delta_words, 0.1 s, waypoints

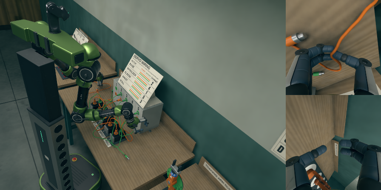R 144 1124 1132, 79 57 23, 47 -81 36, 30, tips 0 -24 129, 12 22 130, -12 23 130. L -299 1338 1941, 16 98 12, 13 -14 98, 0, tips 0 5 126, 12 -6 129, -12 -6 129. Base. Camera 1359, 7 59 81, 99 -11 0

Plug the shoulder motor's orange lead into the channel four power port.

R right 1 ccw 1 open 1t500500500i500500500m500500500 L right 13 up 10 near 9 tipaway 4 ccw 13 tipright 5t500485488i500514491m500515490 B499500500
